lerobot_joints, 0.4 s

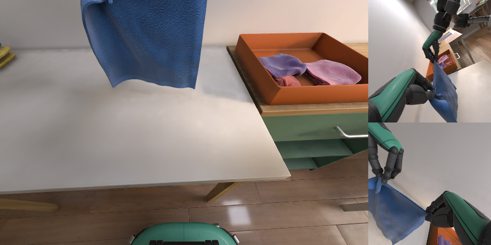R joints 143 37 -78 110 73 -86 65, 551 -31 1078, 34 5 -94, 93 16 34, 0, tips 13 44 125, 22 52 126, 2 51 126, -12 47 122, -27 49 109. L joints -27 123 79 91 145 -65 -35, 548 137 1075, 10 -32 -94, -31 89 -34, 0, tips 16 -43 125, 21 -56 127, 1 -52 127, -13 -47 122, -28 -49 109. Torso joints 80. Base. Head 0 32. Camera 246 0 1086, 59 0 -81, 0 -100 0
{"right_j1.pos": 142.9, "right_j2.pos": 36.9, "right_j3.pos": -77.7, "right_j4.pos": 110.1, "right_j5.pos": 72.8, "right_j6.pos": -86.0, "right_j7.pos": 64.6, "right_grip.pos": 0, "right_thumb_x.pos": 12.7, "right_thumb_y.pos": 43.9, "right_thumb_z.pos": 124.5, "right_index_x.pos": 22.0, "right_index_y.pos": 52.0, "right_index_z.pos": 126.2, "right_middle_x.pos": 1.5, "right_middle_y.pos": 50.8, "right_middle_z.pos": 125.9, "right_ring_x.pos": -12.3, "right_ring_y.pos": 47.1, "right_ring_z.pos": 121.8, "right_little_x.pos": -27.1, "right_little_y.pos": 48.8, "right_little_z.pos": 109.5, "left_j1.pos": -27.1, "left_j2.pos": 122.6, "left_j3.pos": 78.6, "left_j4.pos": 91.4, "left_j5.pos": 145.0, "left_j6.pos": -65.2, "left_j7.pos": -34.7, "left_grip.pos": 0, "left_thumb_x.pos": 15.6, "left_thumb_y.pos": -42.6, "left_thumb_z.pos": 125.4, "left_index_x.pos": 21.0, "left_index_y.pos": -56.0, "left_index_z.pos": 127.1, "left_middle_x.pos": 0.8, "left_middle_y.pos": -52.4, "left_middle_z.pos": 126.7, "left_ring_x.pos": -12.7, "left_ring_y.pos": -47.0, "left_ring_z.pos": 121.5, "left_little_x.pos": -27.9, "left_little_y.pos": -49.1, "left_little_z.pos": 109.1, "t1.pos": 80.5, "forward.pos": 0.0, "left.pos": 0.0, "turn_left.pos": 0.0, "pan.pos": -0.1, "tilt.pos": 32.0}

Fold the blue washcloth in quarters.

{"right_j1.pos": 144.2, "right_j2.pos": 30.7, "right_j3.pos": -76.7, "right_j4.pos": 107.9, "right_j5.pos": 75.9, "right_j6.pos": -89.0, "right_j7.pos": 67.2, "right_grip.pos": 0, "right_thumb_x.pos": 19.4, "right_thumb_y.pos": 79.5, "right_thumb_z.pos": 104.8, "right_index_x.pos": 18.7, "right_index_y.pos": 29.7, "right_index_z.pos": 115.5, "right_middle_x.pos": 4.6, "right_middle_y.pos": 40.3, "right_middle_z.pos": 120.3, "right_ring_x.pos": -12.3, "right_ring_y.pos": 47.0, "right_ring_z.pos": 121.8, "right_little_x.pos": -27.1, "right_little_y.pos": 48.7, "right_little_z.pos": 109.5, "left_j1.pos": -24.1, "left_j2.pos": 115.9, "left_j3.pos": 77.8, "left_j4.pos": 95.9, "left_j5.pos": 143.4, "left_j6.pos": -68.8, "left_j7.pos": -33.4, "left_grip.pos": 0, "left_thumb_x.pos": 19.5, "left_thumb_y.pos": -80.0, "left_thumb_z.pos": 104.5, "left_index_x.pos": 18.8, "left_index_y.pos": -31.6, "left_index_z.pos": 116.0, "left_middle_x.pos": 4.6, "left_middle_y.pos": -38.9, "left_middle_z.pos": 119.3, "left_ring_x.pos": -12.5, "left_ring_y.pos": -47.3, "left_ring_z.pos": 122.0, "left_little_x.pos": -27.8, "left_little_y.pos": -49.8, "left_little_z.pos": 109.1, "t1.pos": 80.4, "forward.pos": 0.0, "left.pos": 0.0, "turn_left.pos": 0.0, "pan.pos": 0.0, "tilt.pos": 32.0}
